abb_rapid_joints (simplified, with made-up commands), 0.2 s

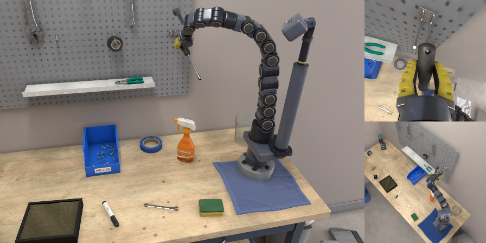R joints 10 2 -3 17 -41 32 -117, 313 -215 545, -4 -73 -68, -98 -11 17, 29. Camera 617 1021 972, -21 -82 -53, -97 23 3
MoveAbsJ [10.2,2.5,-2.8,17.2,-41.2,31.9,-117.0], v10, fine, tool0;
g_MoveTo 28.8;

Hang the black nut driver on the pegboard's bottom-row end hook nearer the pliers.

MoveAbsJ [10.5,2.3,-3.6,17.9,-41.4,31.2,-115.7], v20, fine, tool0;
g_MoveTo 4.0;
